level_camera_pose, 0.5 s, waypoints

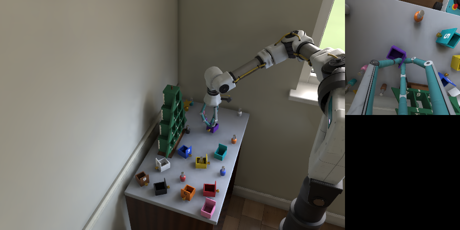R 183 1067 1195, 0 100 0, -64 0 -77, 0, tips 0 -7 199, 5 5 199, -3 5 199. Base. Camera 1912, -1 64 77, 100 1 0
R546767549500600500436500423000t500500500i500500500m500500500 B500500500

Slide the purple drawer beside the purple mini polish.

R555767555500600500489500401017t500518493i483485491m516484491
